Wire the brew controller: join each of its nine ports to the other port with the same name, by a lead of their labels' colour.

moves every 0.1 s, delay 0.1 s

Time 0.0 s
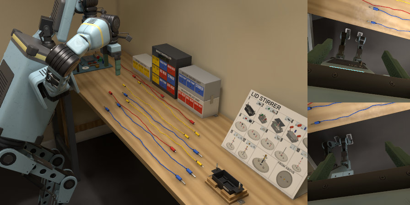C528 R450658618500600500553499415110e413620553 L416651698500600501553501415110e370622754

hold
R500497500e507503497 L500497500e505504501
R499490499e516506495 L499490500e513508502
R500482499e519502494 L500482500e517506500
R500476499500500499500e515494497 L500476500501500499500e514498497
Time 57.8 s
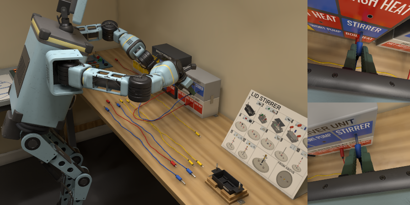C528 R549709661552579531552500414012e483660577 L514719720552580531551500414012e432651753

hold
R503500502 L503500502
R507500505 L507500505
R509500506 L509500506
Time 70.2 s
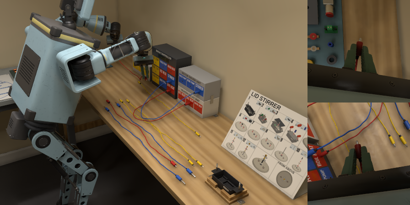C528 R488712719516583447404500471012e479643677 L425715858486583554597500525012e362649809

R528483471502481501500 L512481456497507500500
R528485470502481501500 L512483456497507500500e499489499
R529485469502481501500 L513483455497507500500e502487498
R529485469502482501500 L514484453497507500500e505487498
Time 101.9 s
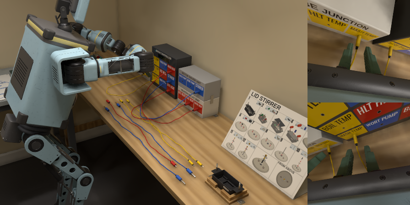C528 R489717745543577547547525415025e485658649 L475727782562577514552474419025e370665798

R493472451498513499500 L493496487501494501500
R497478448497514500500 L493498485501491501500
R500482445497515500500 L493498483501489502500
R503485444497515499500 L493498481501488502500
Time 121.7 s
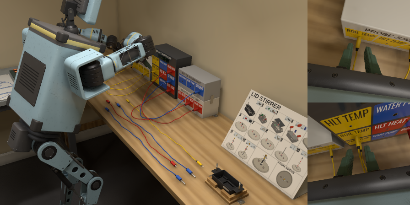C528 R490707753553578532551501414025e486644665 L457727814551580532552500415025e356662785

R497481450500511500500 L498493475499493500500
R502487447500512500500 L499494474500491501500
R506491445499513500500 L499494473500489501500
R509496444499514500500 L500494471499487500500
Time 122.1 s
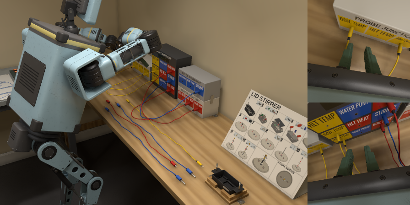C528 R487697732557578525539501408025e494635654 L456724804548580536560500420025e355660785

R511499444499514500500 L500495471499487500500
R513501445499513500500 L500496471499487501500
R515503445499513500500 L501496470500487501500
R516505445499514500500 L501496470500487501500
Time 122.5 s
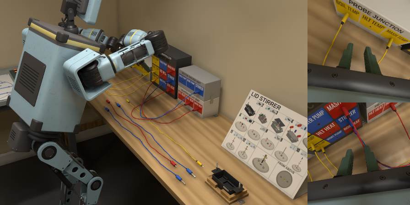C528 R491696708561578513521501402025e501632641 L456721792540581544575500433025e360661784

R516506446500514500500e513500464 L501497471499487501500
R516506447500514500500e512501462 L501498471499487500500
R517507447499513500500e511504460 L501498471499487500500
R518509447499513501500e509507458 L500498470499487501500
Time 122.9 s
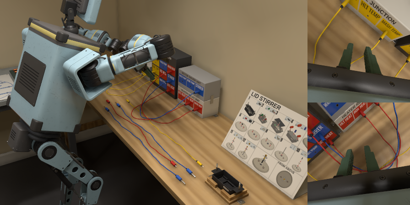C528 R498698685562578501501501400025e507632624 L457720779530581550586500449025e370661782

R518508448500514500500e507507457 L501497471499487501500
R518509449500514500500e504508457 L501499471499487501500
R518510450500513500500 L501498471500487500500
R518511449499513500500 L501499471500487500500
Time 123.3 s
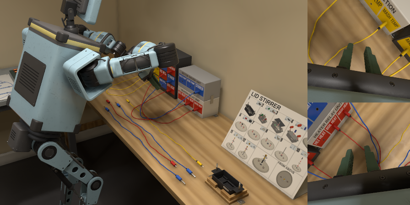C528 R506702662561579489481501402025e510635605 L457719766519582554594500467025e382662778

R519510449499513500500 L502498471499487500500e527498485
R519511450500513500500 L502500471499488501500e528489484
R519512451500512500500 L502500471499488501500e528483483
R519513451500512500500 L501500471499487500500e527485482
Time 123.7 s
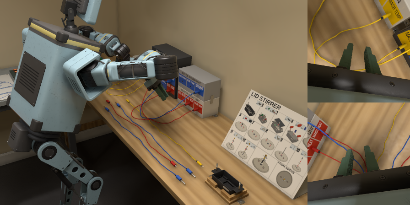C528 R514707640557579477462501408025e509641583 L457718753508582556599500486025e394661771

R520512451500513500500 L501499472499487500500e525488481
R520512451500513500500 L501500471499488500500e525490479
R520513452500513500500 L502501471499488500500e523490478
R520514452500513500500 L502502471499488500500e522491477
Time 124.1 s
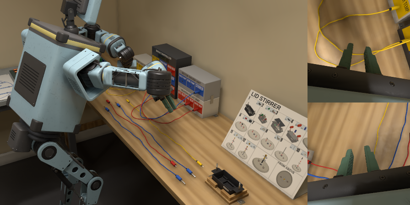C528 R522712618551579467445501416025e501649562 L458718741498583556600500505025e405656763

R520514452500513500500 L502502472499487500500e521491477
R520515452500512500500 L501503472499487501500e520494477
R520515453500512500500 L501502472499488500500e518494477
R521515453500513500500 L502503472499488500500e517491475
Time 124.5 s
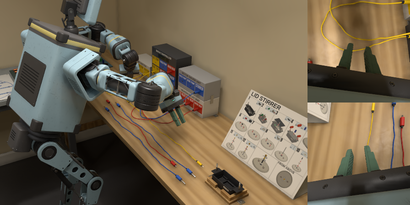C528 R531719597544579458430500428025e490656548 L458719728487583554597500524025e414652753

R521516454500512500500 L502505472499488500500e516493475
R521517454500511500500e487502489 L502507473500488500500e515496475
R520517455500509499500e490500491 L501508473500489500500e513497475
R519516459500507499500e491501493 L502509475499491500500e511500478
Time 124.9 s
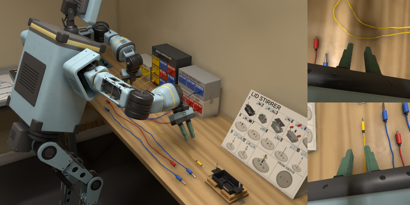C528 R540726576535579450418500442025e483660541 L459721716477583550591500541025e421650742

R517516465500504499500 L502512479499494500500
R512515473500502500500 L501515484500496500500
R509512482 L500518489500497500500
R505508490 L500520494
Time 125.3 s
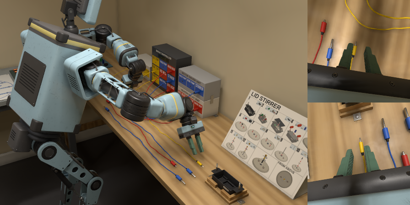C528 R547733560532579448414500449025e480660539 L460726707472584547586500551025e425652734

R502503497 L501521498
L500515500
L500507500
hold
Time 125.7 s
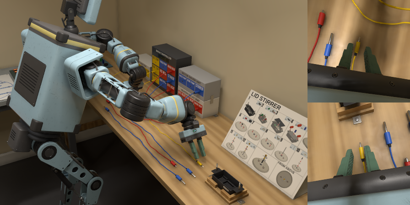C528 R548735558532579448414500449025e480660538 L460734705472584547586500552025e426657731

hold
R500501500500500500496 L500501500500501500496
R499507499499501500500 L499507501500502499500
R498514499499502500500 L498514502500503499500
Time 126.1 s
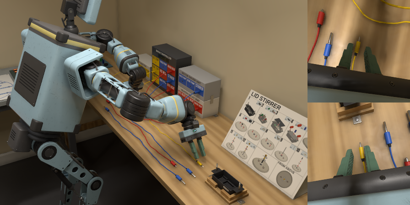C528 R548735558532579448414500449023e480660538 L460735705472584547586500551021e426658731

R498516500500502500500 L499516502500503500500
R499514500 L499514501
R500510500 L500510500
R500507500 L500507500
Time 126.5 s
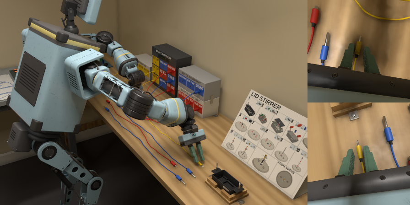C528 R548741557531579446413500451021e482659541 L459741706474584548588500548021e426661731

R500504500 L500504500
hold
hold
R500500500500500500478 L500500500499500500478
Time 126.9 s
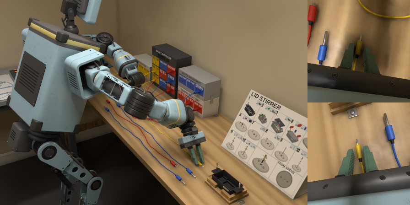C528 R548743557531579446413500451021e483659541 L459743706474584548588500548021e426662731

hold
L500500500500500500500
hold
hold
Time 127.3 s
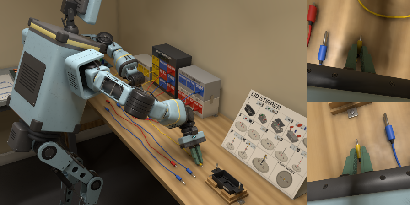C528 R548743557531579446413500451010e483659541 L459743706474584547588500548009e426662731

hold
R499489501 L500489499500501500500
R497477502501498500500 L500477497499502500500
R494466502502496501500 L499465494499504499500
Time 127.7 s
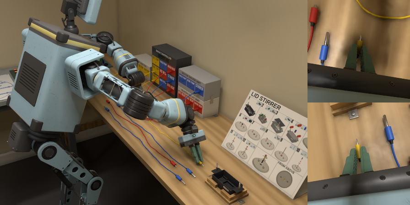C528 R547740558531579447413500450009e482659541 L460740706475584548588500547009e426661731

R491459500502493502500 L497459492498507499500
R489458499504489503500 L495458490496510498500
R487462498506486505500 L492462490494513497500
R486472497508485507500 L490472490492514497500
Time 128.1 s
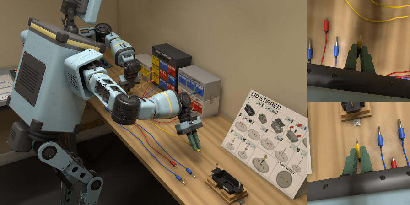C528 R543723558534583456421500439009e471660533 L458723702483587546593499536009e425650735

R486482497508485508500 L490482489491513498500
R487489497508485508500 L491490489490513499500
R488493496508485509500 L491493490490513499500
R488496496508485510500 L490495491490513499500
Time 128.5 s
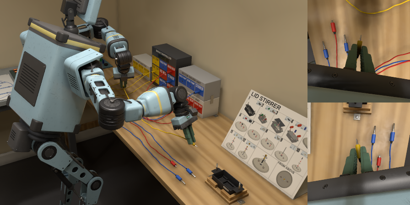C528 R537715557532591474436500423009e458661527 L454715697494593536599500516009e421644742

R487496496507486510500 L490495491490513499500
R487493497506486510500e492503498 L490494490490513499500
R488490497505485511500 L491490490490513500500
R489481499505484510500 L493480490491514501500
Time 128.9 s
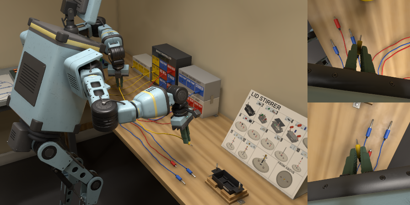C528 R532712555521597489454500411009e453662525 L449713693501598522600499496009e416644749

R489472503503485509500 L494472494492514502500
R487470519501489505500e507498502 L493470510496511501500e483484517
R486473536500492501500e510500503 L491474528500507500500
R485479546499495498500e512499504 L489480540502504500500
